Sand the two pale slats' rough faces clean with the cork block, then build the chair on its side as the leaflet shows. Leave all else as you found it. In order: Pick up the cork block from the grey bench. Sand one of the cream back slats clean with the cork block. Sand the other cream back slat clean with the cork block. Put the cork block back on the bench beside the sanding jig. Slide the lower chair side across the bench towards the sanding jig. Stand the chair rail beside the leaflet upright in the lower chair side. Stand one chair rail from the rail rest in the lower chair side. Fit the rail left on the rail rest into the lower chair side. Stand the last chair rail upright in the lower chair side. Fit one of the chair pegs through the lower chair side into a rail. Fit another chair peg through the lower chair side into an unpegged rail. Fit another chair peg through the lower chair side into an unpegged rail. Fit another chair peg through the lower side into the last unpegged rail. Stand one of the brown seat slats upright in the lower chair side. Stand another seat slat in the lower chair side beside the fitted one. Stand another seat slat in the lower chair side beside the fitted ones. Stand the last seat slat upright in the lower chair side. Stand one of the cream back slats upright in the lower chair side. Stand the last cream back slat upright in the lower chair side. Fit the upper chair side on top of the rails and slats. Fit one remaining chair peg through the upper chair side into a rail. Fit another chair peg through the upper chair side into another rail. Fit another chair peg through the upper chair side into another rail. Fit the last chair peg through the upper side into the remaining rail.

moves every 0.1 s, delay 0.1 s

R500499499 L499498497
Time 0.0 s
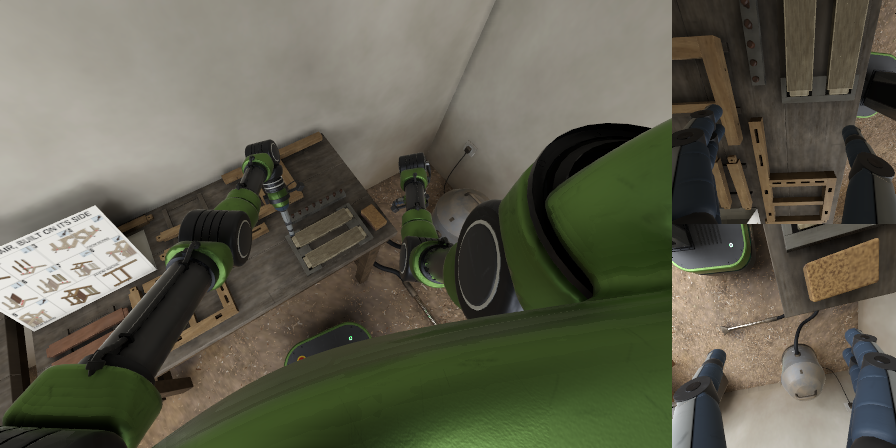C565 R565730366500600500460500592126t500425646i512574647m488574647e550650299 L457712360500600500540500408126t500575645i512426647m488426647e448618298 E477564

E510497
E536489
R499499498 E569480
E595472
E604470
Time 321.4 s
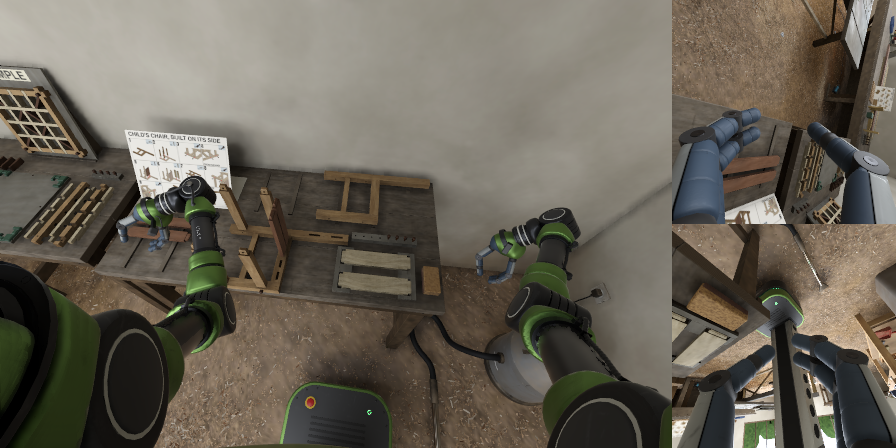C555 R617703343471585457577494436018t500482646i512517646m488517646e597632288 L354677351445576464425437481052t500535645i512466647m488466646e430647294 E508555

L459527473514484489500
L460528473514484489500
L460530472514484489500
L462531470514483489500
L463532469514483489500
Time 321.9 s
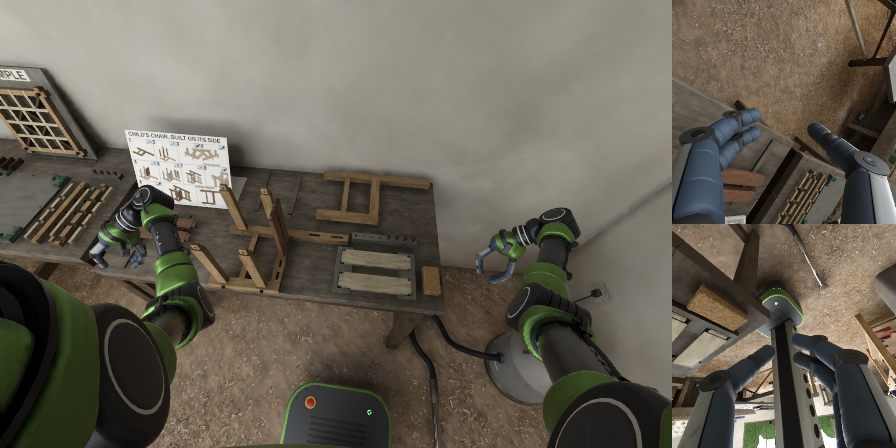C555 R617703343471585457577494436018t500482646i512517646m488517646e597632288 L338690340466589470425456452052t500535645i512466647m488466646e419643293 E508555

L463534470514483489500
L463535473513485490500
L473525481509489493500
L486513489505494497500
hold
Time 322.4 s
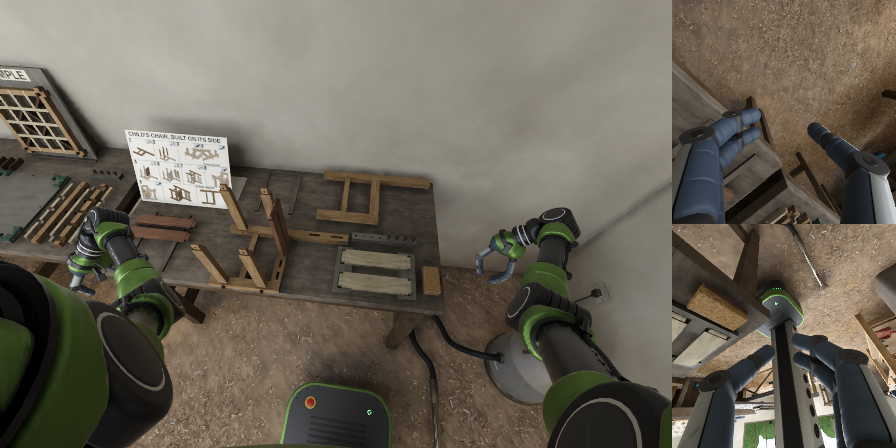C555 R618703343471585457577494436018t500482646i512517646m488517646e597632289 L326703331483597480432474432052t500535645i512466647m488466646e407638293 E508555

hold
hold
hold
hold
hold
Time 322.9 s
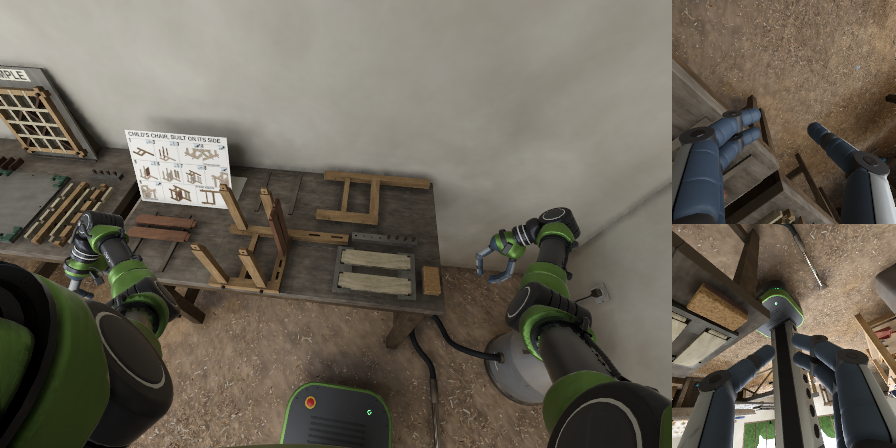C555 R617703343471585457577494436018t500482646i512517646m488517646e597632288 L325703330483597480432474431052t500535645i512466647m488466646e406638293 E508555

L501500499
hold
hold
hold
L501499499
B504501500
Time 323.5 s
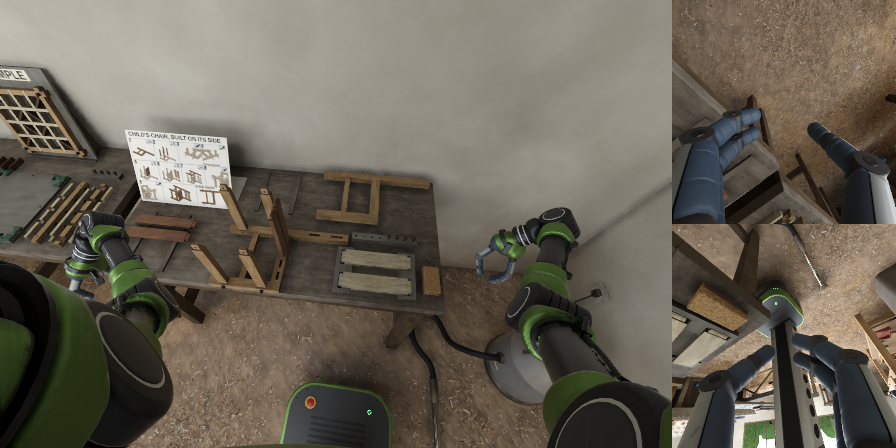C555 R617703343471585457577494436018t500482646i512517646m488517646e597632288 L325703330483597480432474431052t500535645i512466647m488466646e407638293 E508555

B510503500
B517505500
B524507500
B532509500
B538511500
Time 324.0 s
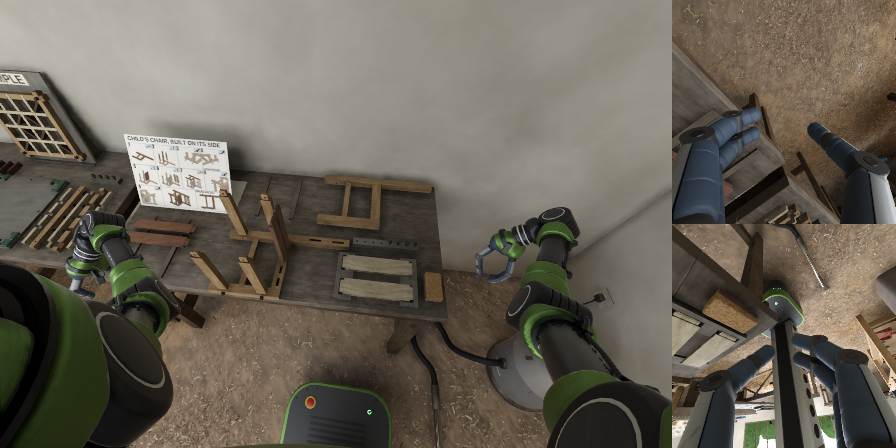C555 R617703344471586457577494436018t500482646i512517646m488517646e597632290 L326703331483597481432474431052t500535645i512466647m488466646e406638294 E508555

B543512500
B547513499
B551514499
B554515500
B556516500
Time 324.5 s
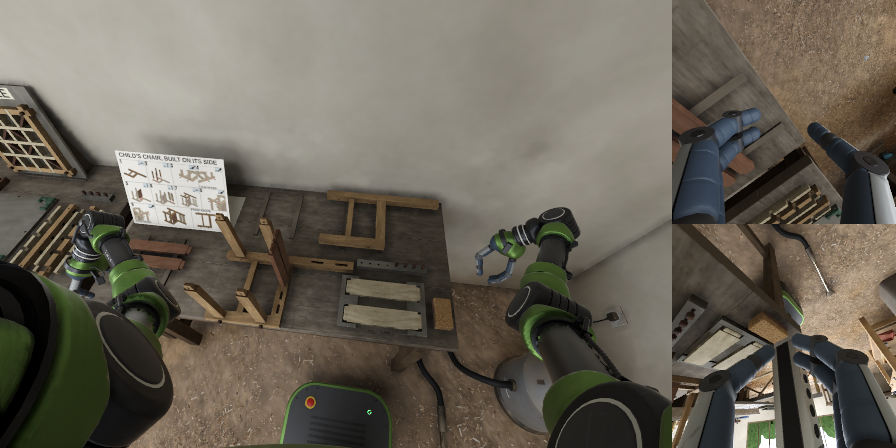C555 R617703343471586457577494436018t500482646i512517646m488517646e597632289 L326703331483597480432474431052t500535645i512466647m488466646e407638293 E508555

B557516500
B557516500
B556516500
B554516499
B551515500
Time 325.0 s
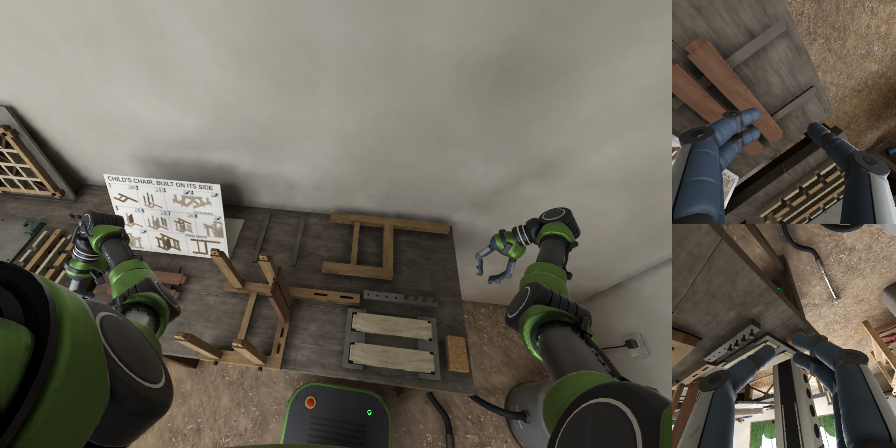C555 R618703343471585457577494436018t500482646i512517646m488517646e597632288 L326703330483597480432474431052t500535645i512466647m488466646e407638292 E508555

B548513500
B543512500
B537511500
B531509500
B525507500
